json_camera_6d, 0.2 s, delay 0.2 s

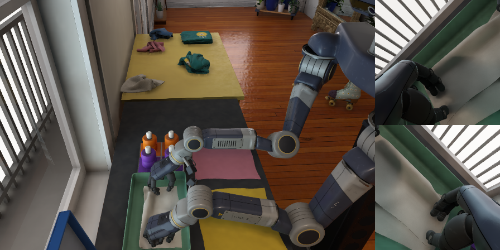R -89 234 1071, 0 80 60, -98 12 -16, 24, tips 15 27 124, 24 66 126, 6 66 125, -10 40 66, -22 39 59. L -79 351 914, 0 80 60, 100 5 -8, 24, tips 15 -27 124, 24 -66 126, 6 -67 125, -10 -40 66, -21 -39 60. Base. Camera 848, 0 -80 -60
{"right": {"position": [-0.089, 0.234, 1.071], "rotation": [0.201, 0.586, -0.785, -0.980, 0.120, -0.161], "gripper": 0.024, "thumb": [0.015, 0.027, 0.124], "index": [0.024, 0.066, 0.126], "middle": [0.006, 0.066, 0.125], "ring": [-0.010, 0.040, 0.066], "little": [-0.022, 0.039, 0.059]}, "left": {"position": [-0.079, 0.351, 0.914], "rotation": [0.093, -0.596, 0.798, 0.996, 0.055, -0.076], "gripper": 0.024, "thumb": [0.015, -0.027, 0.124], "index": [0.024, -0.066, 0.126], "middle": [0.006, -0.067, 0.125], "ring": [-0.010, -0.040, 0.066], "little": [-0.021, -0.039, 0.060]}, "base": [0.000, 0.000, 0.000]}

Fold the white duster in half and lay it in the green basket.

{"right": {"position": [-0.094, 0.235, 1.071], "rotation": [0.201, 0.586, -0.785, -0.980, 0.120, -0.160], "gripper": 0.025, "thumb": [0.016, 0.026, 0.124], "index": [0.024, 0.066, 0.126], "middle": [0.007, 0.067, 0.126], "ring": [-0.010, 0.040, 0.066], "little": [-0.021, 0.039, 0.058]}, "left": {"position": [-0.084, 0.352, 0.913], "rotation": [0.093, -0.596, 0.798, 0.996, 0.054, -0.075], "gripper": 0.025, "thumb": [0.015, -0.027, 0.124], "index": [0.024, -0.066, 0.126], "middle": [0.006, -0.067, 0.125], "ring": [-0.010, -0.040, 0.066], "little": [-0.021, -0.039, 0.060]}, "base": [0.000, 0.000, 0.000]}
